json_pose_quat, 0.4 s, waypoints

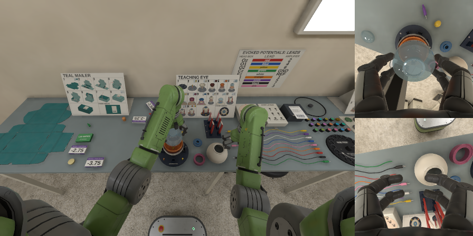R 468 -297 125, 1 0 -100, 12 99 0, 40, tips 18 -28 131, 18 28 131, -18 28 131, -18 -28 131. L 500 22 196, -1 0 -100, 39 -92 -1, 83, tips 18 50 147, 18 -49 147, -18 -48 147, -18 48 147. Base. Head 0 50. Camera 111 -1 788, 64 0 -77, 0 -100 0
{"right": {"position": [0.468, -0.297, 0.125], "rotation": [0.003, 0.062, 0.998, 0.001], "gripper": 0.040, "thumb": [0.018, -0.028, 0.131], "index": [0.018, 0.028, 0.131], "middle": [-0.018, 0.028, 0.131], "ring": [-0.018, -0.028, 0.131]}, "left": {"position": [0.500, 0.022, 0.196], "rotation": [0.002, -0.980, -0.201, 0.002], "gripper": 0.083, "thumb": [0.018, 0.050, 0.147], "index": [0.018, -0.049, 0.147], "middle": [-0.018, -0.048, 0.147], "ring": [-0.018, 0.048, 0.147]}, "base": [0.000, 0.000, 0.000], "head": [0.001, 0.873]}

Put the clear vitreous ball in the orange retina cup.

{"right": {"gripper": 0.041}, "left": {"position": [0.497, 0.023, 0.165], "gripper": 0.068, "thumb": [0.018, 0.042, 0.147], "index": [0.018, -0.036, 0.147], "middle": [-0.018, -0.036, 0.147], "ring": [-0.018, 0.034, 0.146]}, "head": [-0.002, 0.873]}
